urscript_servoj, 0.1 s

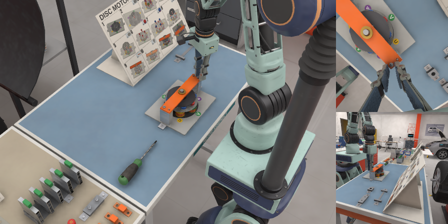R joints 20 16 -14 129 6 36 -102, 332 -194 97, 0 0 -100, 90 -44 0, 18. Torso joints 388. Base. Camera -149 731 1039, 37 -55 -75, -82 -57 1
servoj([0.3536, 0.2744, -0.2368, 2.2520, 0.1064, 0.6278, -1.7819])
rq_move(223)
set_torso([0.388])
set_base([0.000, 0.000, 0.0000])

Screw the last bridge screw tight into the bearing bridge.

servoj([0.3526, 0.2770, -0.2380, 2.2525, 0.1087, 0.6253, -1.7765])
rq_move(255)
set_base([0.000, 0.000, 0.0001])
